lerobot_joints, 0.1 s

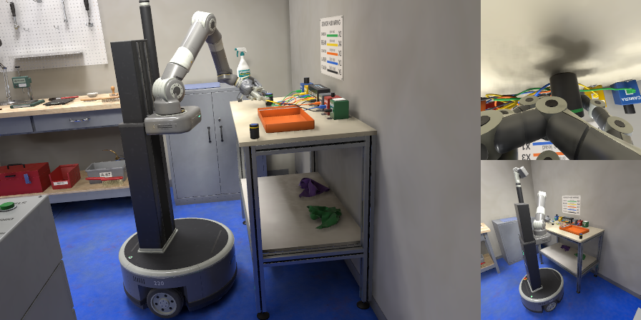R joints -54 37 21 108 -116 72 37, 467 520 909, 85 9 -51, 0 98 18, 38, tips 0 -23 168, 30 -51 59, 0 38 183, -30 -53 56. Torso joints 661. Base. Camera 694 -1805 1274, -17 94 -30, 99 15 -8
{"j1.pos": -53.5, "j2.pos": 36.8, "j3.pos": 21.5, "j4.pos": 108.1, "j5.pos": -116.0, "j6.pos": 71.7, "j7.pos": 36.9, "grip.pos": 25, "thumb_x.pos": 0.0, "thumb_y.pos": -22.6, "thumb_z.pos": 168.4, "index_x.pos": 30.3, "index_y.pos": -51.3, "index_z.pos": 59.1, "middle_x.pos": 0.0, "middle_y.pos": 38.2, "middle_z.pos": 183.3, "ring_x.pos": -30.3, "ring_y.pos": -53.0, "ring_z.pos": 55.9, "t1.pos": 660.6, "forward.pos": 0.0, "left.pos": 0.0, "turn_left.pos": 0.0}

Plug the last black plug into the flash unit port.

{"j1.pos": -53.6, "j2.pos": 37.0, "j3.pos": 21.4, "j4.pos": 108.3, "j5.pos": -116.3, "j6.pos": 71.7, "j7.pos": 37.3, "grip.pos": 15, "thumb_x.pos": 0.0, "thumb_y.pos": -9.3, "thumb_z.pos": 162.9, "index_x.pos": 30.3, "index_y.pos": -49.0, "index_z.pos": 54.9, "middle_x.pos": 0.0, "middle_y.pos": 10.1, "middle_z.pos": 176.2, "ring_x.pos": -30.3, "ring_y.pos": -50.3, "ring_z.pos": 51.5, "t1.pos": 660.7, "forward.pos": 0.0, "left.pos": 0.0, "turn_left.pos": 0.0}
